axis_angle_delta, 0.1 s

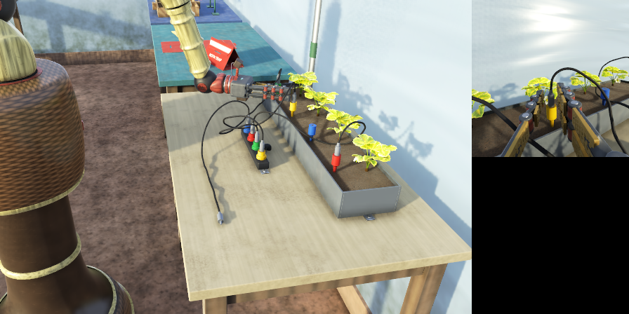R 820 -234 154, 67 -74 -2, -74 -67 0, 25. Base. Camera -43 -1260 670, 47 72 -50, 84 -54 2

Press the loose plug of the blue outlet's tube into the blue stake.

position: -2.6 2.1 1.9; rotation: 0.94 -0.35 0.00 4.2
base: 0.0 0.0 0.0
